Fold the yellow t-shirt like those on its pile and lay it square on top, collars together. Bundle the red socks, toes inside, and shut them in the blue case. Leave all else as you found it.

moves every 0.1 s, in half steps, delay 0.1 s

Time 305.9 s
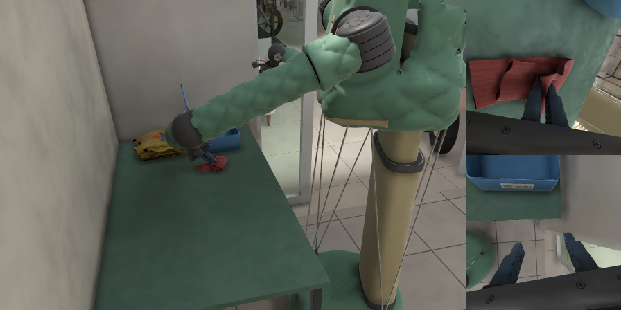C530 R521678703463592511465476591060e661667699 L462725620560579512577439515008e461625504

hold
hold
L500498498500500502506
L500496498500500502511
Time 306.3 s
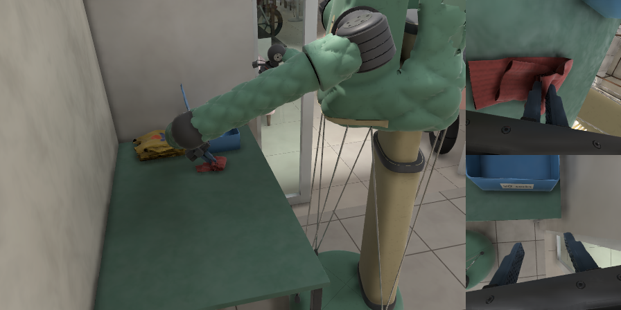C530 R521678703463592511465476591060e661667699 L462725620561579512577438515008e461625504

L498494498
L498494498500500500506
L496492497
L494490497
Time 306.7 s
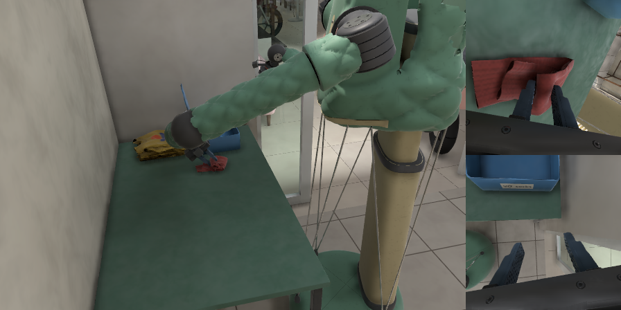C530 R521678703463592511465476591060e661667699 L462724620560579511578439515025e461624504

L492488497
L490486496
L487484494
L485482493500500500503e494488511
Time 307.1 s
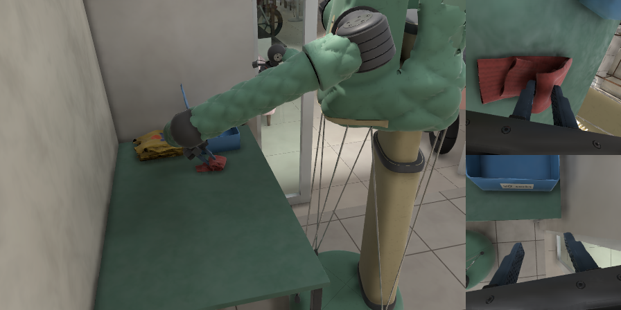C530 R521678703463592511465476591060e661667699 L459722619560579511577439515025e461623504

L485480495e494486511
L489478496e497492508
L490480496e499498506
L494484497
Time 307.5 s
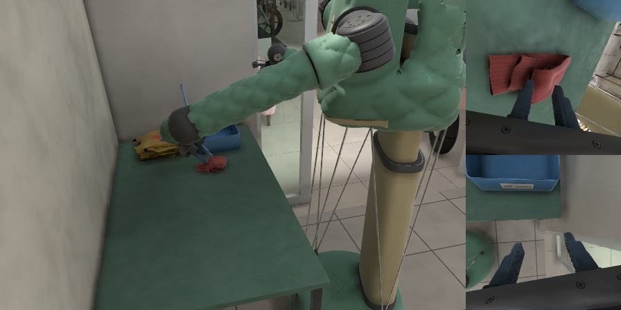C530 R521678703463592510465476591060e661667699 L456718619560579511577439515028e459620503

L500486498500500502500
L506486499499500506505
L510488500498502510500
L514488500500504514503
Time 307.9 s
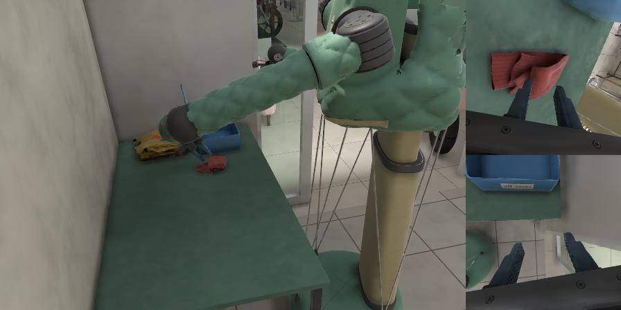C530 R521678703463592511465476591060e661667699 L456716619558581511579441516033e458617503

L516488503499504518500
L516488503498504522500
L520490503497506526500e487462516
L522490504497506526505
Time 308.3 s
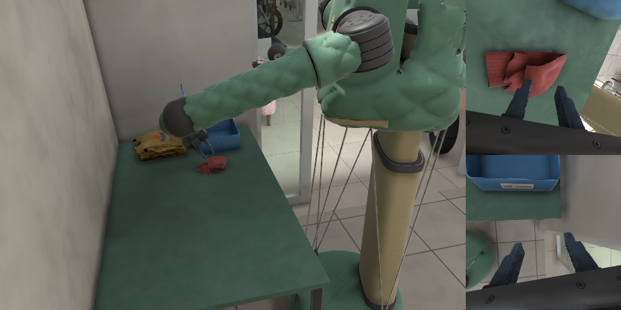C530 R521678703463592511465476591060e661667699 L459714619545589508588454514036e456610503

L522488504497506528500
L522490504495506528503
L524490504495506528500
L522490504497504528500e492464533
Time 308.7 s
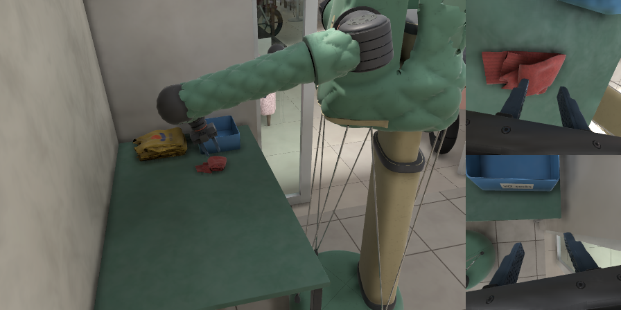C530 R521678703463592511465476591060e661667699 L464712621526596503596474510044e453601507

L520492501497504526500e494468535
L520492501498506522505e496474536
L516494501497504518500
L514494502497504516503
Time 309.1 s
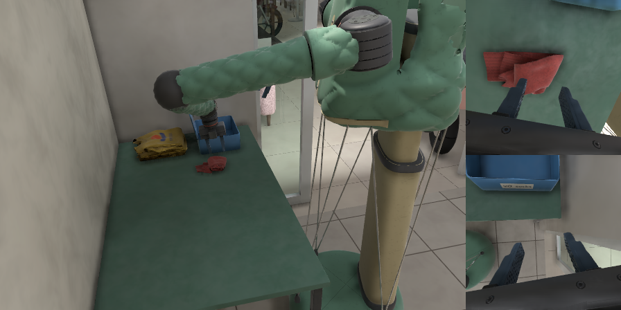C530 R521678703463592511465476591060e661667699 L468711622508600501599492507049e452594513

L510496500498502512500
L506494499501500508500
L504496499
hold
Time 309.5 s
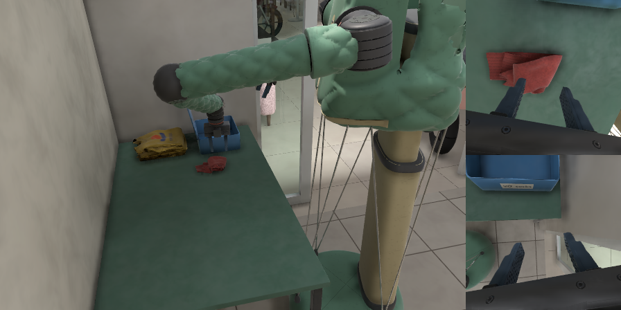C530 R521678703463592510465476591060e661667699 L469711622500600500600500506052e452592515

hold
hold
L500498498498500498497
L498498498499500494495
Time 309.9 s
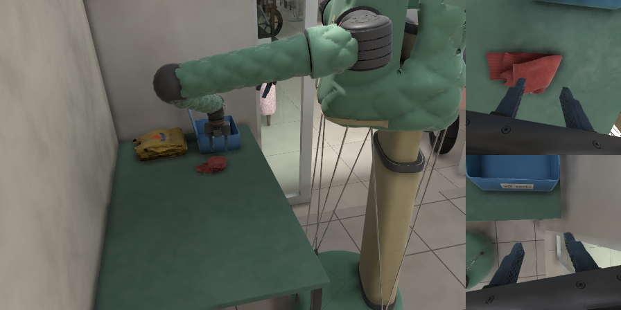C530 R521678703463592511465476591060e661667699 L469711622501600499600499506052e452592515

L494498499502498490500
L488500498504498487500
L484502497503496480500
L484502497502496476495
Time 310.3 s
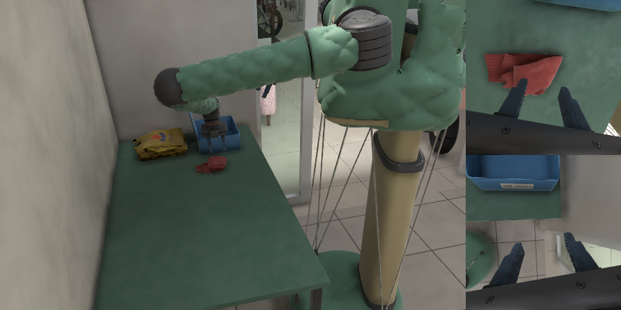C530 R521678703463592511465476591060e661667699 L467711622512599501599488508047e452596511

L482504499503496474500e508538491
L480504499505494472500e508538489
L480504499505494470500
L478504496503494470495
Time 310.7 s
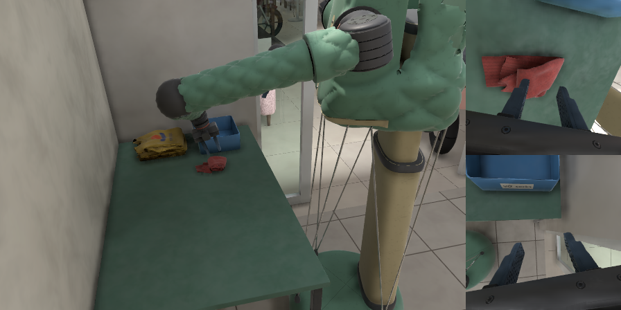C530 R521678703463592510465476591060e661667699 L461713623535593505593465511037e454604507

L480506499503494472500
L480506499505494472500
L482506499504494474500
L482506497502496476495
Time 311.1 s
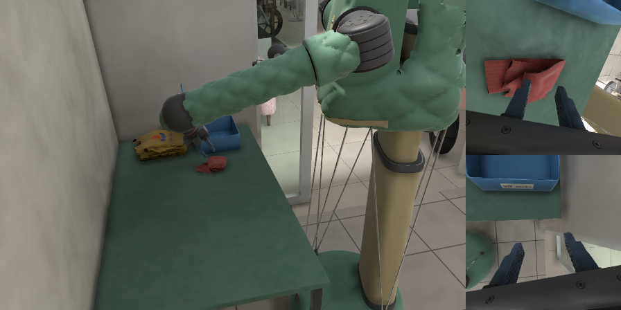C530 R521678703463592511465476591060e661667699 L457715623552585509584448514037e457614506

L486506498501496480500
L490506498503496484500
L494506499502498488500e508520522
L496508497
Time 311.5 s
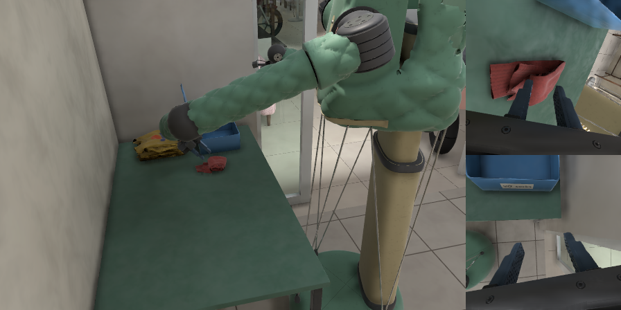C530 R521678703463592511465476591060e661667699 L454717622562577512576436515032e459620508

L500508500500500498500
L504510499500500498497
L511510498
L514510498
